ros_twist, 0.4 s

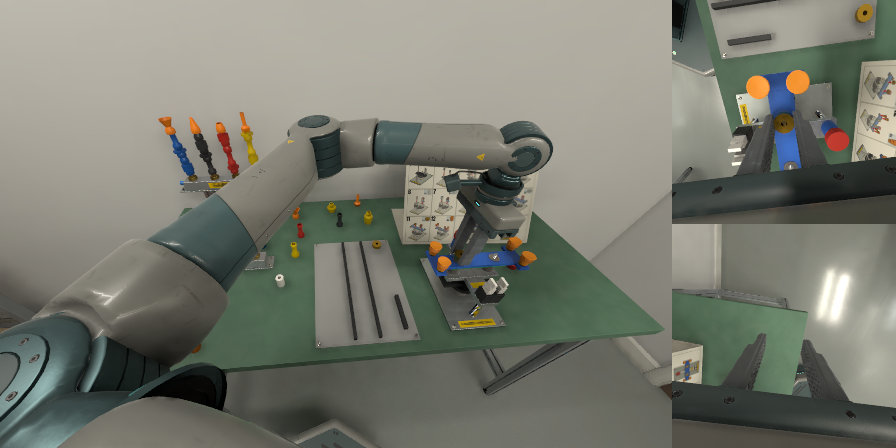R 759 -533 232, 0 0 -100, -86 -51 0, 52. L 582 -73 157, 0 0 -100, 85 52 0, 27. Base. Head 26 42. Camera 132 34 578, 67 33 -67, 44 -90 0

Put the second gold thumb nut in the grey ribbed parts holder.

right_twist: {linear: {x: 0.000, y: 0.000, z: 0.000}, angular: {x: 0.00, y: 0.00, z: 0.00}}
right_gripper: {position: 0.052}
left_twist: {linear: {x: 0.000, y: 0.000, z: 0.000}, angular: {x: 0.01, y: 0.00, z: 2.02}}
left_gripper: {position: 0.022}
cmd_vel: {linear: {x: 0.000, y: 0.000}, angular: {z: 0.000}}
head: {pan: 0.00, tilt: 0.00}
